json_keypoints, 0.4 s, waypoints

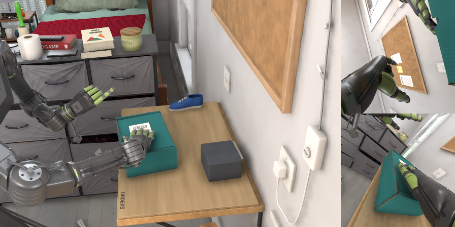R 536 -51 50, 6 35 -94, 7 93 35, 29, tips 56 104 75, 27 143 97, 4 153 102, -17 143 100, -40 125 83. L 439 132 217, 79 57 21, -39 74 -55, 72, tips 15 12 123, 15 -106 124, 6 -43 74, -10 -40 66, -22 -39 60. Base. Camera 606 -1096 836, 4 86 -51, 100 -7 -4
{"right": {"points": [528.1, -93.0, 162.8, 533.9, -74.5, 41.8, 537.5, -28.5, 59.0], "thumb": [55.7, 103.9, 74.5], "index": [26.9, 143.2, 97.1], "middle": [4.1, 153.1, 102.4], "ring": [-17.2, 142.8, 100.3], "little": [-40.5, 124.5, 83.4]}, "left": {"points": [343.7, 63.6, 191.7, 420.8, 166.3, 192.3, 456.5, 98.4, 242.3], "thumb": [14.6, 11.9, 122.8], "index": [15.0, -105.9, 123.5], "middle": [6.3, -43.4, 74.4], "ring": [-9.6, -39.8, 66.3], "little": [-21.6, -38.8, 59.7]}, "base": [0.0, 0.0, 0.000]}

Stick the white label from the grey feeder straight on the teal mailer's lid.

{"right": {"points": [527.3, -93.8, 146.8, 533.0, -75.3, 25.8, 536.5, -29.6, 42.9], "thumb": [55.8, 104.1, 74.6], "index": [26.9, 143.4, 96.9], "middle": [4.0, 153.2, 102.0], "ring": [-18.3, 145.7, 96.0], "little": [-39.8, 124.8, 83.7]}, "left": {"points": [327.3, 76.6, 204.5, 404.0, 179.6, 205.5, 439.8, 111.8, 255.6], "thumb": [14.7, 11.4, 123.2], "index": [15.0, -105.9, 123.3], "middle": [6.3, -43.5, 73.9], "ring": [-9.6, -40.0, 65.4], "little": [-21.4, -38.8, 59.8]}, "base": [0.1, 0.0, 0.000]}
